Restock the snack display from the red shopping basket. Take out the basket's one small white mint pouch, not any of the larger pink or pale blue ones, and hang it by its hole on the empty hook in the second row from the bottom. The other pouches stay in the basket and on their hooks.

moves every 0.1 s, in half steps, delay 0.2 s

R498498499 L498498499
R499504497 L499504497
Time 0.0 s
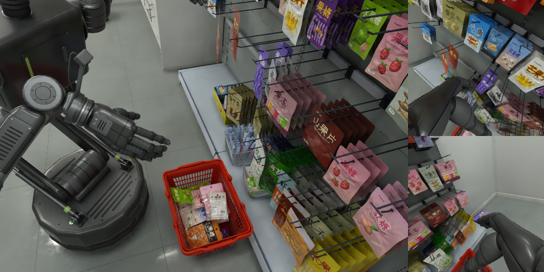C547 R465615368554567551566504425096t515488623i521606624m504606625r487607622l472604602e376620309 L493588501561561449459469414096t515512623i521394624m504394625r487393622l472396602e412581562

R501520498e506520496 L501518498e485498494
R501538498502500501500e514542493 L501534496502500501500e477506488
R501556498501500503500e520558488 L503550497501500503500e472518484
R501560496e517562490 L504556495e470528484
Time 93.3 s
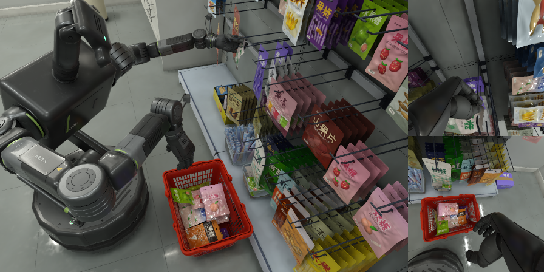C547 R474683405461588527579547461045t515517625i521576625m504577625r487577621l472579609e435626332 L541644534551467421415469458000t512461625i522451625m503450626r487453622l472451610e419668548

hold
hold
Lt503490497i499504498m501502498r500498500l500498500
Lt503502499i500492501m500490500r500492500l498490501
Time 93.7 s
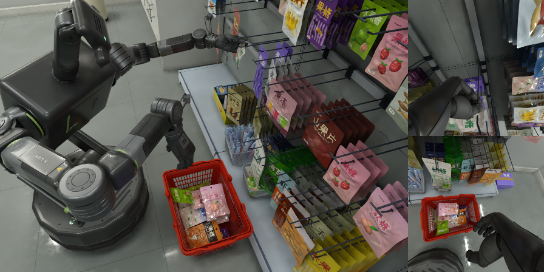C547 R474683405461588527579548461045t515517625i521576625m504577625r487577621l472579609e435626332 L541645534551467421415468458000t512461625i522451625m503450626r487453622l472451610e419669548

Lt502518499i500475502m500479500r499475501l498477501
Lt502524499i500470500m500474501r500473501l500474500
Li499476498m501483499r501481500l501480499
Lm501489499r501490499l501489499
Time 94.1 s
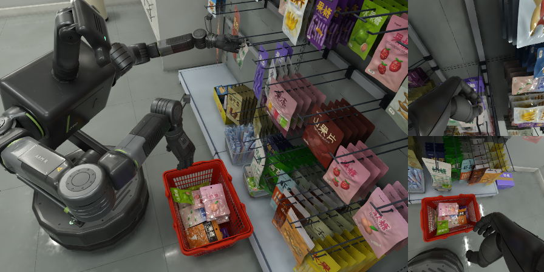C547 R474683405461588527579548461045t515517625i521576625m504577625r487577621l472579609e435626332 L541645534551467421415468458027t515474625i522432628m503432626r487433623l470431611e419669548

Lm500495499r500494499l501494499
Li500499500r500495499
hold
hold
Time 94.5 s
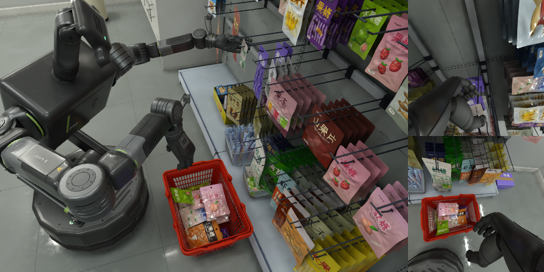C547 R474683405461588527579548461045t515517625i521576625m504577625r487577621l472579609e435626332 L541645534551467421415468458049t515486624i521421625m504422625r487422622l472420610e419669548

hold
hold
hold
hold
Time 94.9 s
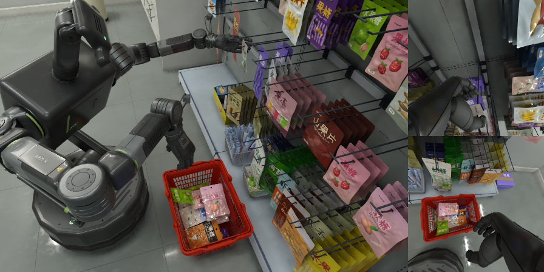C547 R474683405461588527579548461045t515517625i521576625m504577625r487577621l472579609e435626332 L541645534551467421415468458050t515486624i521421625m504421625r488420622l472419609e419669548

L495498502
L490500509
L485504520
L477510530
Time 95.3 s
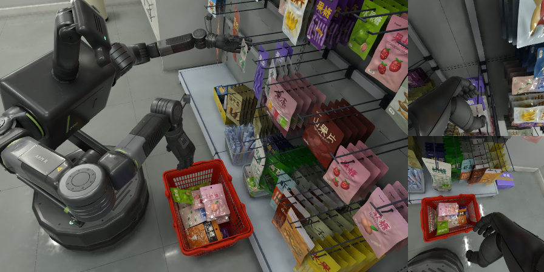C547 R474683405461588527579548461045t515517625i521576625m504577625r487577621l472579609e435626332 L541645535551467421415468458050t515486624i521421625m504421625r488420622l472419609e419669548

L471512535
L462512531
L452508522
L439506511
